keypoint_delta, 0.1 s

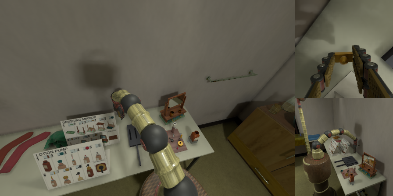R -268 942 726, 1 100 1, 84 0 -54, 34. Base. Head -33 43. Camera 1015, 0 69 73, 100 -1 0

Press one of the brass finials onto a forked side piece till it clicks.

R547470507529501483471501518 B500500500
